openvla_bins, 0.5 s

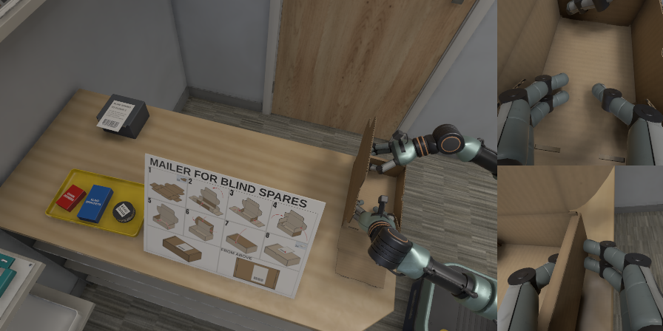R 362 -9 1050, -86 28 42, 9 -74 67, 5, tips 0 -11 143, 12 11 145, -12 11 144. L 345 124 967, 15 -25 96, 98 19 -10, 27, tips 0 23 144, 12 -22 146, -12 -21 145. Base. Camera 905, 1 -53 -84

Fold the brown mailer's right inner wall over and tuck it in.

128 128 128 128 128 128 0 128 128 128 128 128 128 128 128 128 111 156 78 116 120 118 83 128 133 129 128 123 129 128 124 129 128 128 128
